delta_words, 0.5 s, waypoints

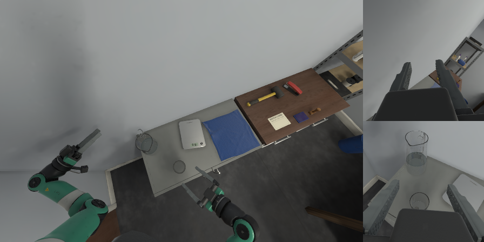R 44 606 -31, -62 56 55, 66 0 75, 80. L -364 525 147, 64 0 77, 60 -63 -50, 40. Base. Head 20 69. Camera 1786, 0 93 36, 100 0 0

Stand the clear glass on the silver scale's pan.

R down 134 L down 134 B500500500
